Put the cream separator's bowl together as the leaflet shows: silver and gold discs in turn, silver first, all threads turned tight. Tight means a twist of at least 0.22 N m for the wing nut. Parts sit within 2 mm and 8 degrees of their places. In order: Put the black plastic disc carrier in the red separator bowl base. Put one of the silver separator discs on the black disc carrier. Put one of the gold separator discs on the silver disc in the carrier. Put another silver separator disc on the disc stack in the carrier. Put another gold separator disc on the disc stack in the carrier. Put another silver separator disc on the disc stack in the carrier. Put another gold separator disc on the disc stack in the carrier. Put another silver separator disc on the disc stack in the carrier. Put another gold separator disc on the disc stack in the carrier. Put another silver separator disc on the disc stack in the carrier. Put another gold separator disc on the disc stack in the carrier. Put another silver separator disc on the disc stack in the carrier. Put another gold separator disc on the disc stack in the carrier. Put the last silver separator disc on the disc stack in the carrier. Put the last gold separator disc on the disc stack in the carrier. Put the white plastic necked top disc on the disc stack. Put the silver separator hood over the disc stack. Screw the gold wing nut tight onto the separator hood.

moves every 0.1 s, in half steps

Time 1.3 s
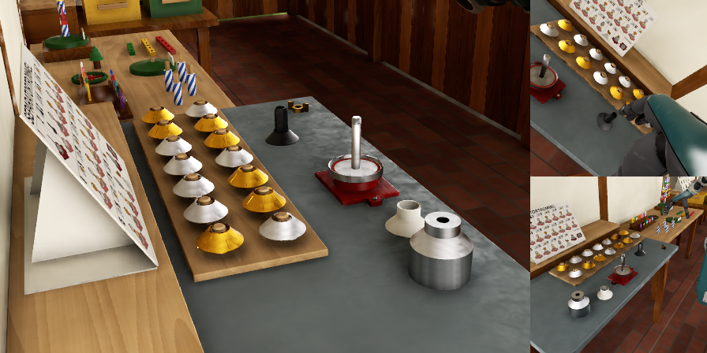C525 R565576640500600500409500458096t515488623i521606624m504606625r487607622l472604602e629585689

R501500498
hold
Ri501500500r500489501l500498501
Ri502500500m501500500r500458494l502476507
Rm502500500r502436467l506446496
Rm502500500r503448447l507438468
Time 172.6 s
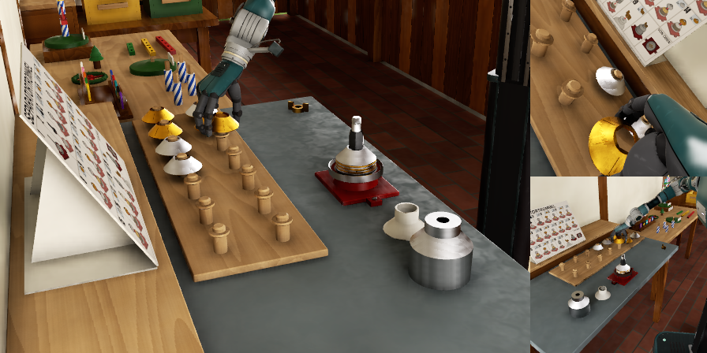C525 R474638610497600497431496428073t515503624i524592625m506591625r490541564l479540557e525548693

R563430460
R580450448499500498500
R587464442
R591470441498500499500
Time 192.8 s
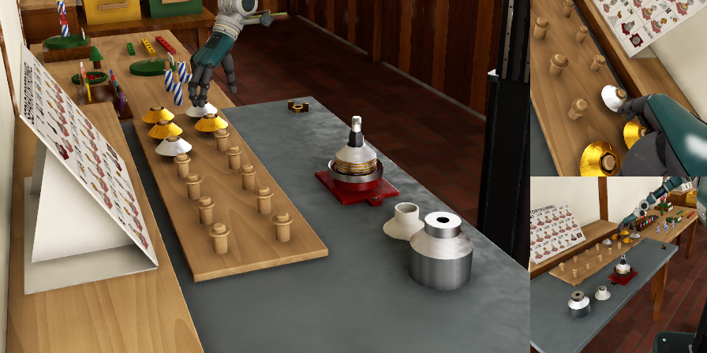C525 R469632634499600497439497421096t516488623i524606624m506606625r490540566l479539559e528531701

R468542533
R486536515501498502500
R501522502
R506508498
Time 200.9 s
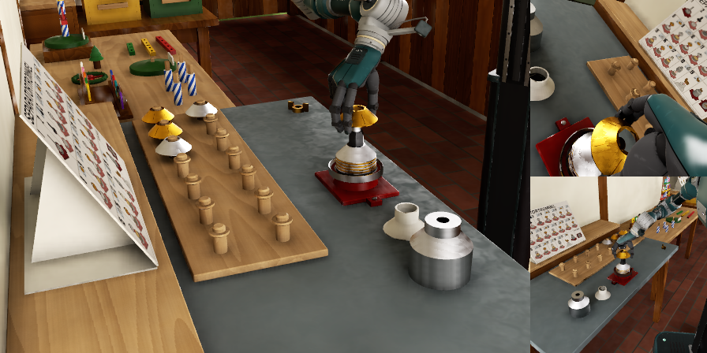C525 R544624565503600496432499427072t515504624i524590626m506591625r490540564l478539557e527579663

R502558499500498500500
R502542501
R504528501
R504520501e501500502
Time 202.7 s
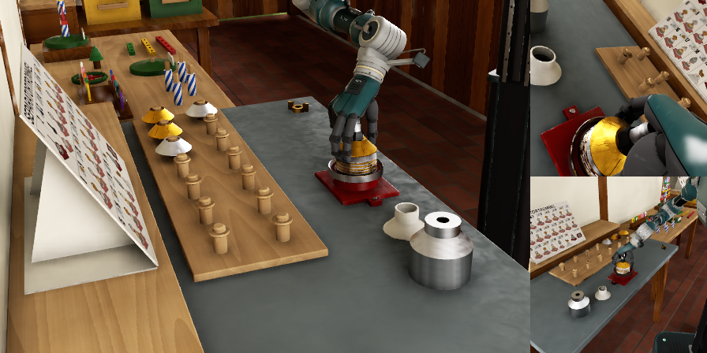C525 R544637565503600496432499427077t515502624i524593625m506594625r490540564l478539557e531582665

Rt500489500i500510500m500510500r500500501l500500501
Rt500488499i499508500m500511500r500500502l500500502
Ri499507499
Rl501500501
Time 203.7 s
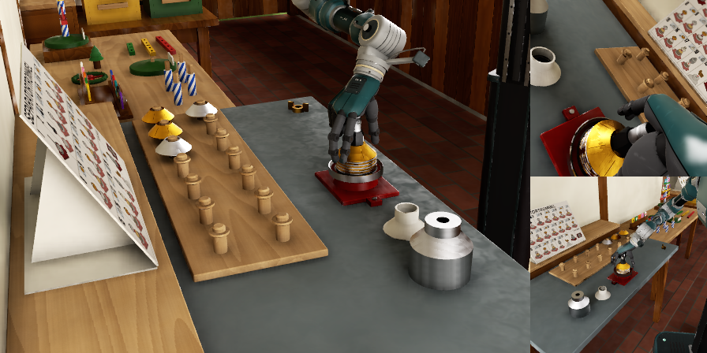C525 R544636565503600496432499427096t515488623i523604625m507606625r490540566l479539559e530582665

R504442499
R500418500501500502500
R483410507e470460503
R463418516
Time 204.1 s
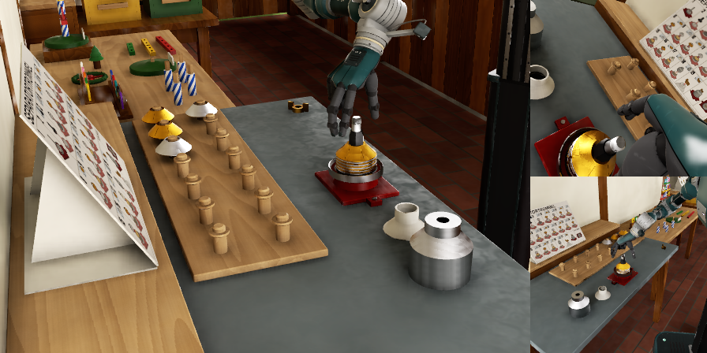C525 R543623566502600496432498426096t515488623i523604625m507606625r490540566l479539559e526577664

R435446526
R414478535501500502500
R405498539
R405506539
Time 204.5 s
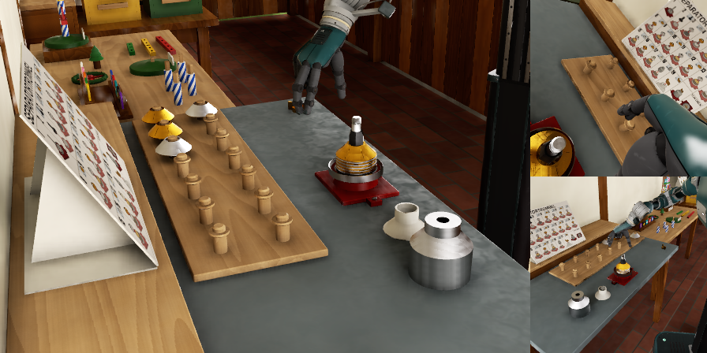C525 R524614573501600496432498426096t515488623i523604625m507606625r490540566l479539559e522565675

R407512539501498502500
R407518539
R407520539
R405520539
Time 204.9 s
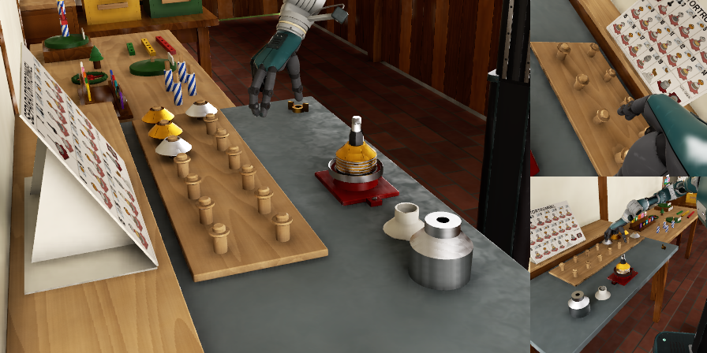C525 R506618580501600497433498426096t515488623i523604625m507606625r490540566l479539559e522556684

R405520539501500502500e499472517
R408520541e497476509
R409518538
R409518538501500502500
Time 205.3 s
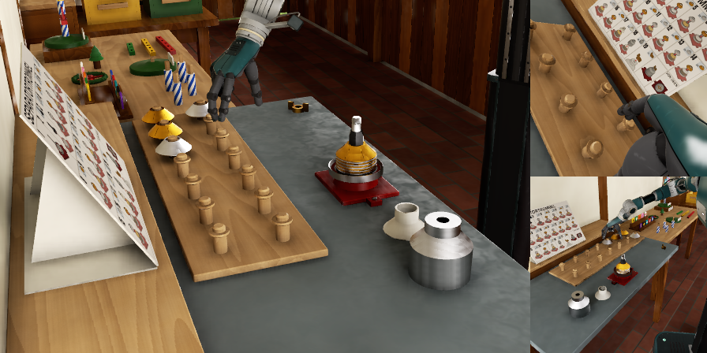C525 R483623589500600497433498425096t515488623i523604625m507606625r490540566l479539559e521551686

R407518539
R407520539
R407520539499500504500
R411522538
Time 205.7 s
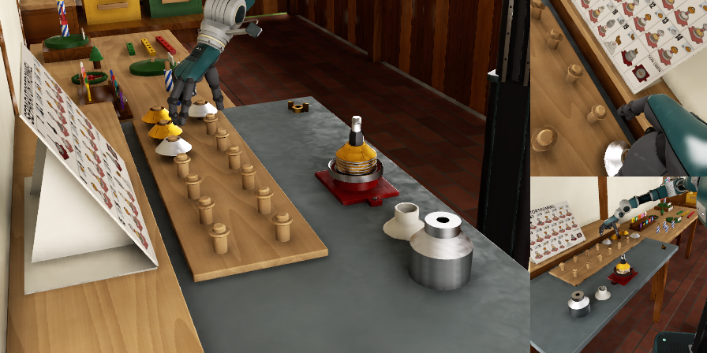C525 R464627596500600497434498425096t515488623i523604625m507606625r490540566l479539559e520552683

R425532534
R439542527
R465542517502498501500
R490532507
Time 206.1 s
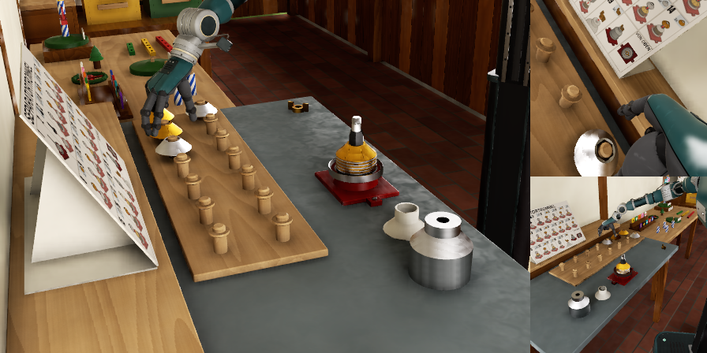C525 R447637603499600497434497425096t515488623i523604625m507606625r490540566l479539559e519558676

R502516501
hold
hold
hold
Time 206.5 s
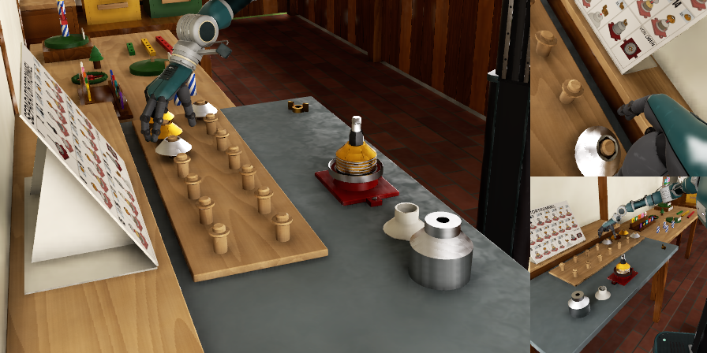C525 R447639603498600498434497425096t515488623i523604625m507606625r490540566l479539559e519559675

hold
hold
R504496499
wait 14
R504526499t500505501i500499500m500499500
R504552499501500502500t500508501i500495500m500495500
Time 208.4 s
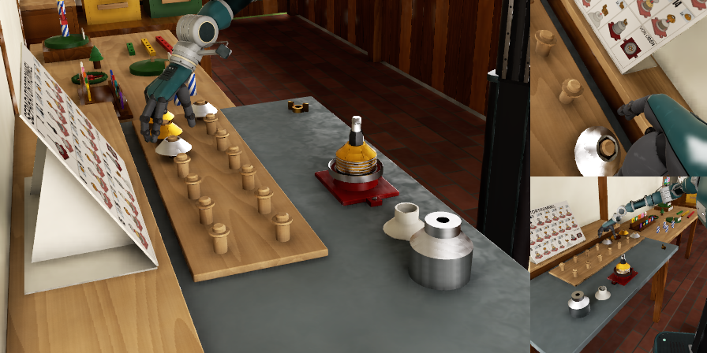C525 R447639603498600498434497425096t515488623i523604625m507606625r490540566l479539559e519560674

R506556498
R504538499i501499499m500495500
R504520501i501503498m500496500
Ri501504498
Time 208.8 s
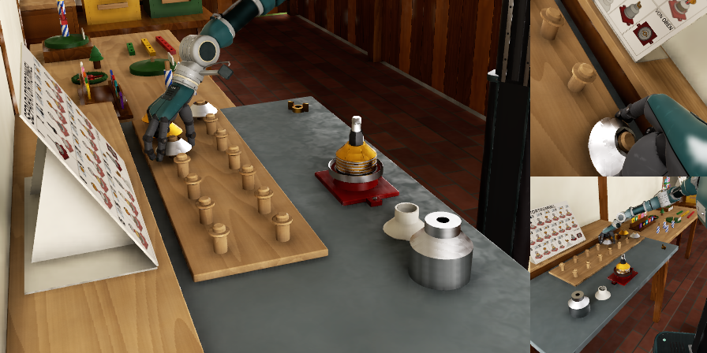C525 R447650602498600498434497425087t515496624i523595627m506600625r490540566l479539559e521566670

Ri500507498m500499500
Ri500503498m500499500
Ri500497499
Rt500505500i500504498m500497500
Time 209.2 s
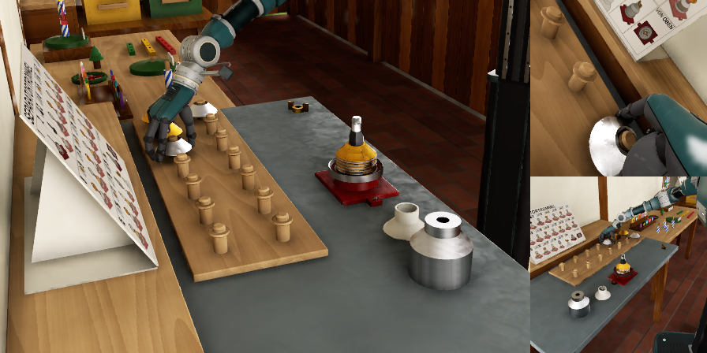C525 R447651603498600498434497425086t515496624i523596627m506598625r490540566l479539559e521566670

R504496499t500507500i500500498m500495500
Rt500507500i500496498m500495500
Ri500496500m500495500
Ri500495500m500495500
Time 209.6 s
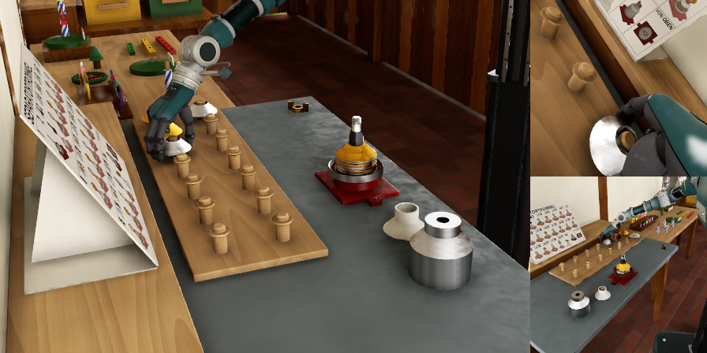C525 R447650602498600498434497425075t515503624i523593625m506593625r490540566l479539559e521566670

Rt500504500i500499500m500499500
Rr500500499l500500499
Rt500505500
Ri500498500m500499500r500500498l500500498
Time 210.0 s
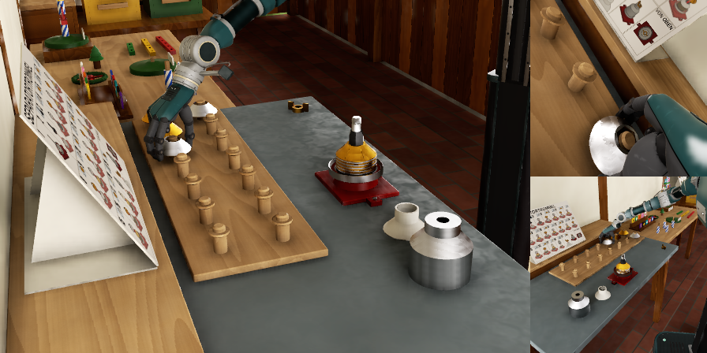C525 R447650602498600498434497425073t515504624i523593625m506592625r490540565l479539559e521566670

Rt500503501m500499500
hold
hold
R504494501
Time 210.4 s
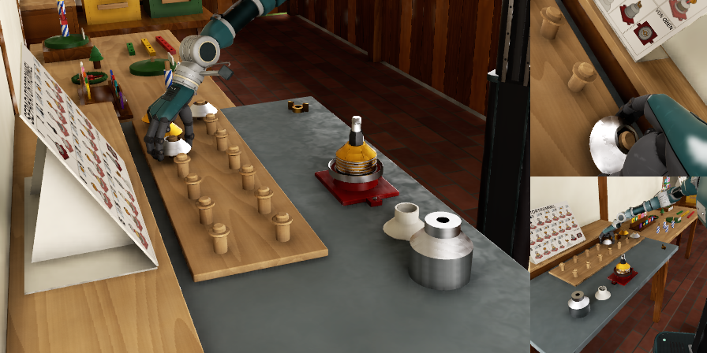C525 R447650602498600498434497425073t515505625i523593625m506592625r490540564l478539557e521566670

R504482501
R504466499498502501500e493478512
R508440498r500501500
R513418496
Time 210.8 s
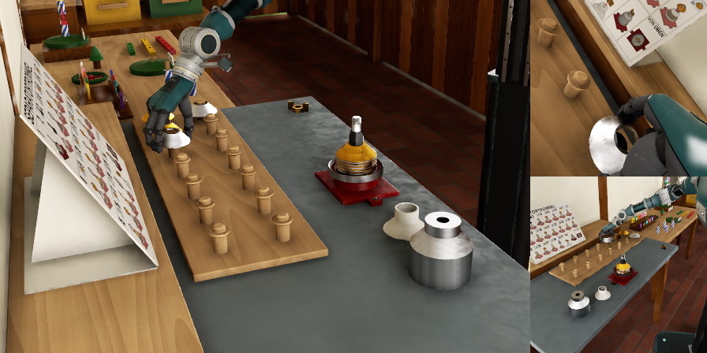C525 R447646602498600497434496425072t515505625i523593625m506592625r490540564l478539557e519561674

R540418486499502498500
R565430474
R586450465
R597468462499500498500
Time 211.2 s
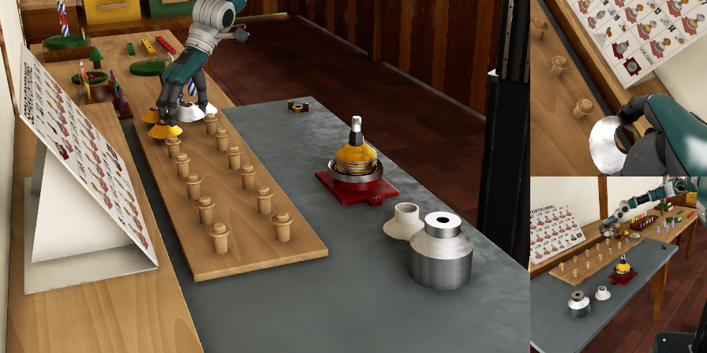C525 R459628598498600497433496426072t515505625i523593625m506592625r490541564l478539557e520552683

R601478461499502496500
R599478461
R599476461
R600476459498500499500
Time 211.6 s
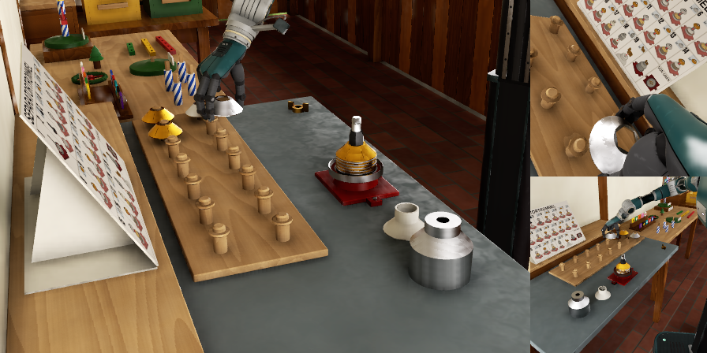C525 R480623590499600497432497427072t515505625i523593625m506592625r490541564l478539557e521551686

R600478459
R601478461499502498500
R601478461
R599478461499502498500
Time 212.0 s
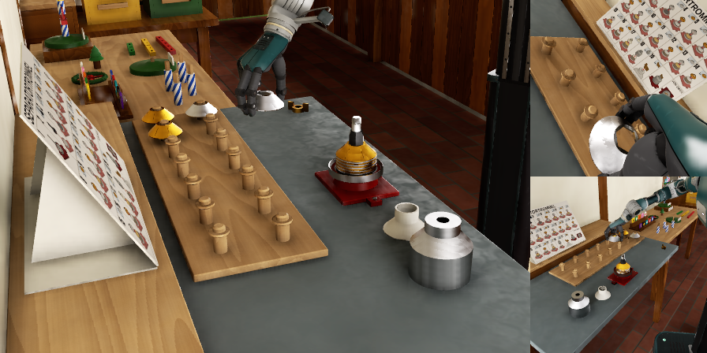C525 R502618582500600496431496427072t515505625i523593625m506592625r490541564l478539557e522555684

R599480461e496526472
R599480461499500498500
R600482459499500498500
R601488461
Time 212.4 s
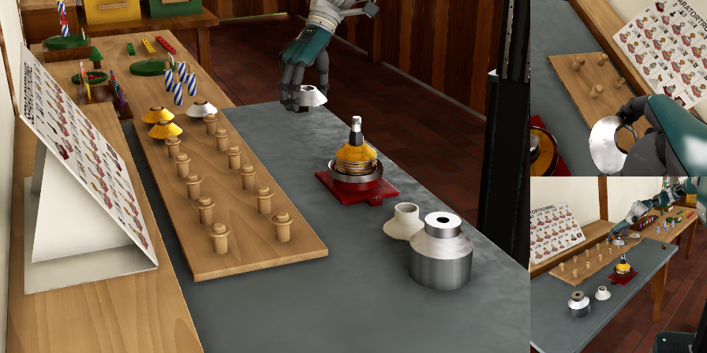C525 R520614575500600495431497428072t515505625i523593625m506592625r490541564l478539557e521563676

R597492462
R590496466499502498500
R568498475
R541498485
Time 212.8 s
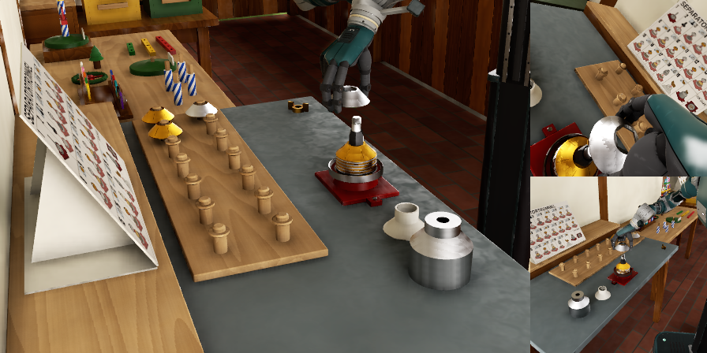C525 R541613567501600494430497429072t515505625i523593625m506592625r490541564l478539557e524575664

R521498494
hold
hold
hold
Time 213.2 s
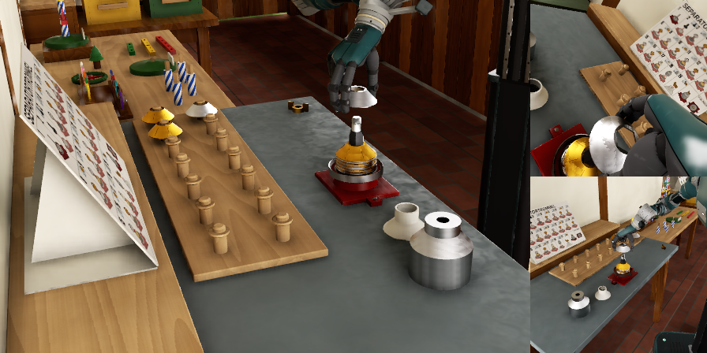C525 R543613566502600494430497429072t515505625i523593625m506592625r490541564l478539557e525576662

hold
R502500499
hold
R502502501
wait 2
R502498499
R502500499
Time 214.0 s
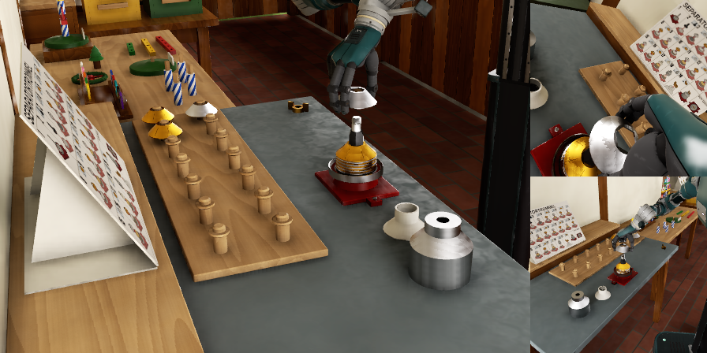C525 R543613566502600494430497429072t515505625i523593625m506592625r490541564l478539557e525576662

R502510499499498498500
R504526501499496496500
R504542501498496494500e503496518
R504554499498494492500
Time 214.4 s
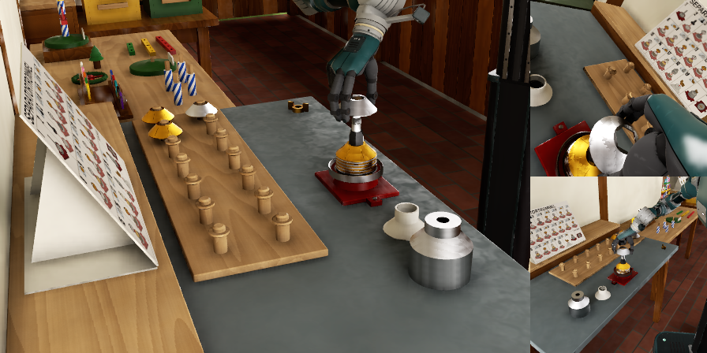C525 R543618566505600494431499427072t515505625i524593625m506592625r490541564l478539557e525576664

R502560499
R502560501
R504544499500500500500
R504528499
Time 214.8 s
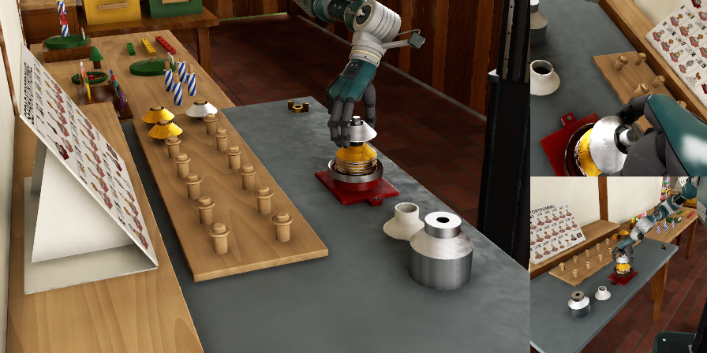C525 R543630566507600493433500426072t515505625i523593625m506592625r490541564l478539557e528579666

R502520501
R502518501
R502518499
R502516499
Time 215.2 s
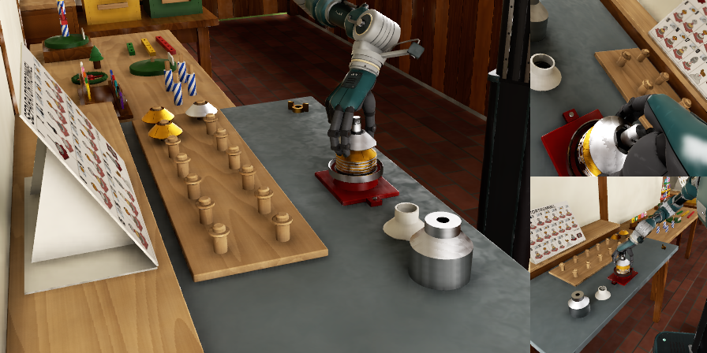C525 R543635566507600494433500426072t515505625i523592625m506591625r490541564l478539557e529580667

R504510501
hold
hold
R502498499
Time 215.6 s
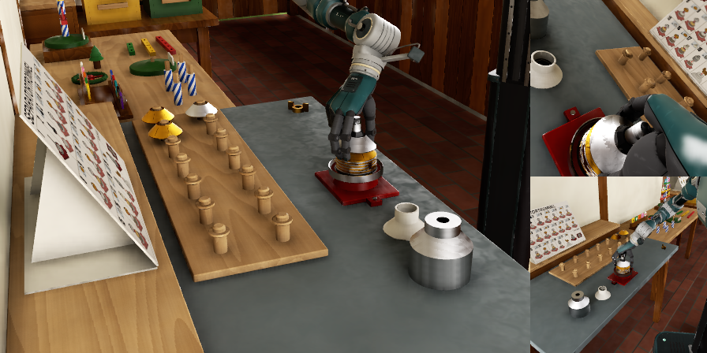C525 R543636566507600494433500426072t515505625i523592625m506591625r490541564l478539557e530580667

hold
hold
Rt500502500
Rt500501500i500499500
Rt500499500i500501500
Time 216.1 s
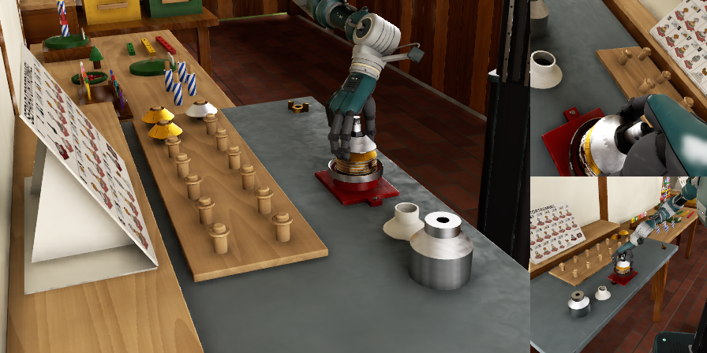C525 R543636566507600494433500426072t515505625i523592625m506591625r490541564l478539557e530580667

Rm500502500
Rt500498500i500502500m500503500
Rt500497500i500503500m500504500
Rt500494500i500505500m500505500
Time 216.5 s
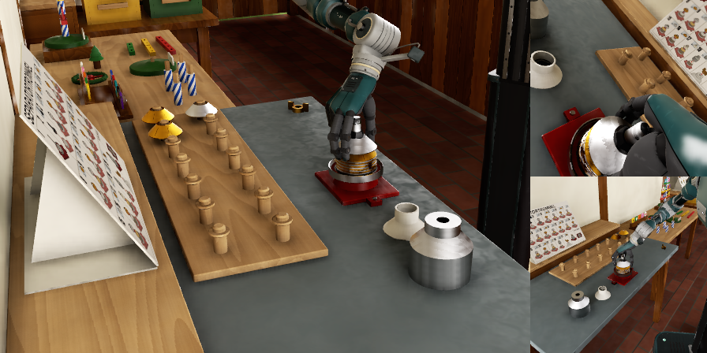C525 R543636566507600494433500426078t515502625i524595625m506594625r490541564l478539557e530580667

Rt500489500i500506501m500510500r500500501l500500501
Rt500487498i500508500m500511500r500500502l500500502
hold
Ri500504499
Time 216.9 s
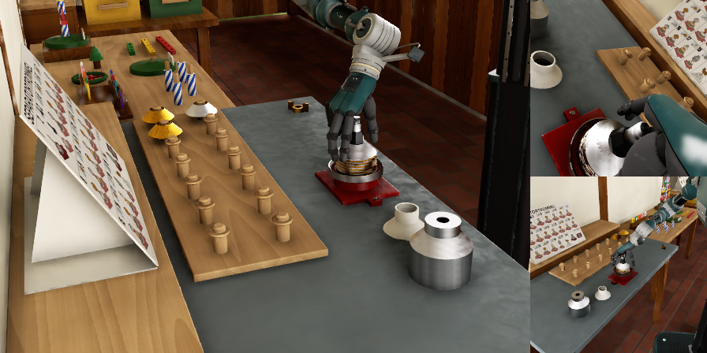C525 R543636566507600494433500426096t515489623i524604625m506606625r490541565l478539559e530580667

hold
hold
Rl501500500
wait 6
R502496499
R502486499
R502470499
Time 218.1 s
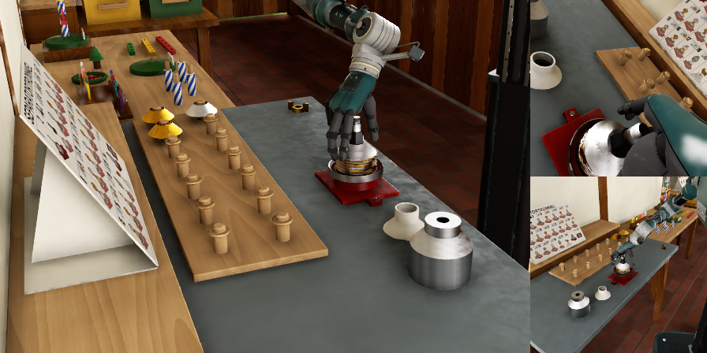C525 R543635566507600494433500426096t515488623i524605624m506606625r490541565l479539559e529580667

R504442501501498502500
R501418502e472468498
R479412513501496502500
R456422528501496502500
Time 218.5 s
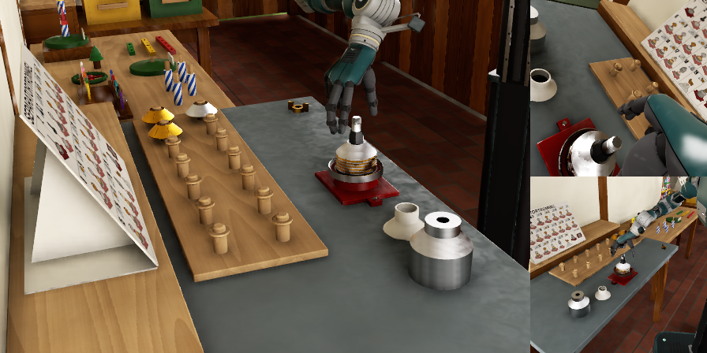C525 R541620567506600494434499425096t515488623i524605624m506606625r490541565l479539559e524574667

R434452543501496502500
R418482552501496502500
R409502557
R409508557501496502500
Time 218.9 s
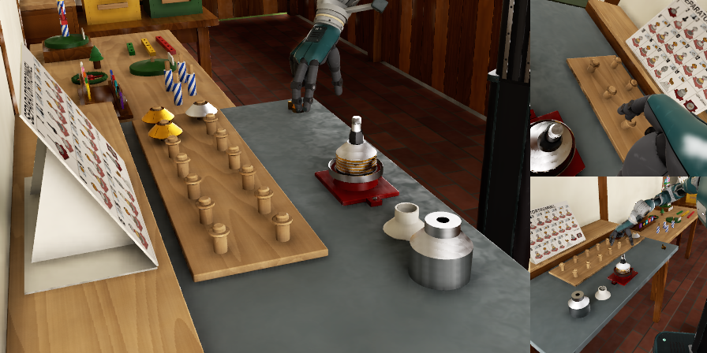C525 R524614577505600495436499423096t515488623i524606624m506606625r490541565l479539559e522559681

R411512557
R413514556501498504500
R413516556501498504500
R413516556501496502500
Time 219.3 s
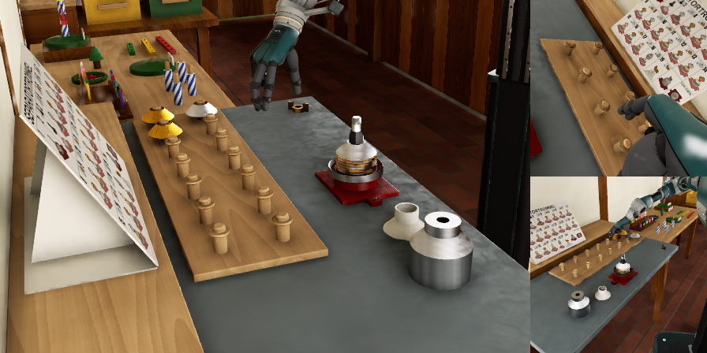C525 R506617588504600495438499422096t515488623i524606624m506606625r490541565l479539559e523547691

R411518559501496502500
R411518559
R413516556501498504500
R413514556501496504500
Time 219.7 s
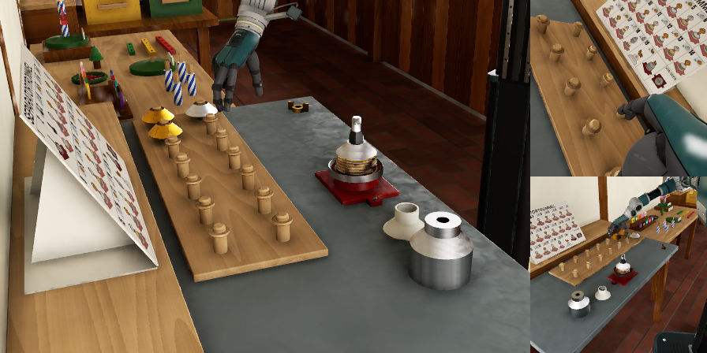C525 R484622601502600496440498420096t515488623i524606624m506606625r490541565l479539559e524541695

R413516556
R413516558501498504500
R415516555501496504500
R415516555
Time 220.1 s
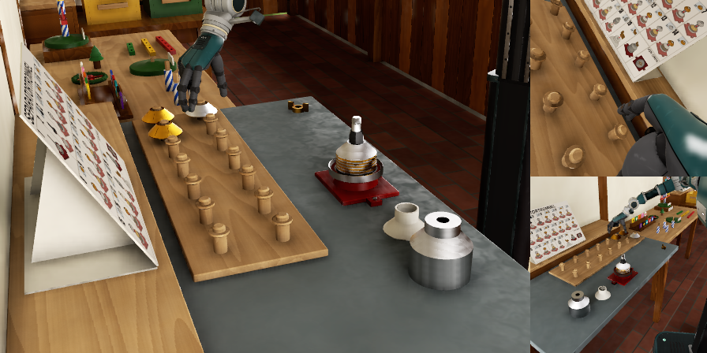C525 R464626614501600497442498419096t515488623i524606624m506606625r490541565l479539559e524542693

R415516555501496502500e490530474
R416518555501496504500
R423526549501496504500
R438540542501496504500
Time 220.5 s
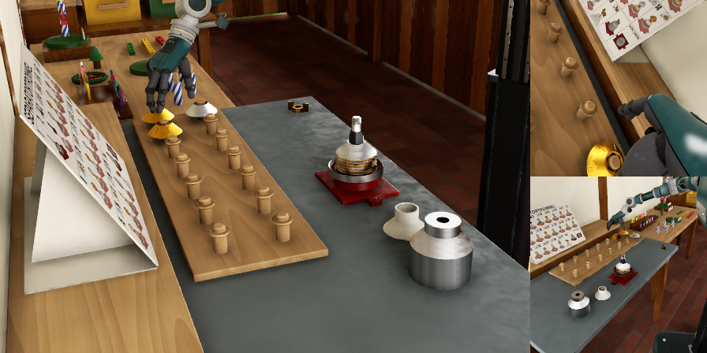C525 R444631625500600497444497417096t515488623i524606624m506606625r490541565l479539559e521550687

R464542526
R489534512
R501518504
hold
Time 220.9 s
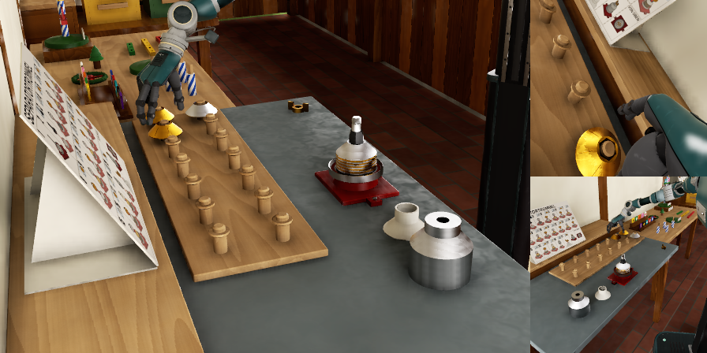C525 R439639628499600497445497416096t515488623i524606624m506606625r490541565l479539559e521558680

hold
hold
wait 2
R504494501
hold
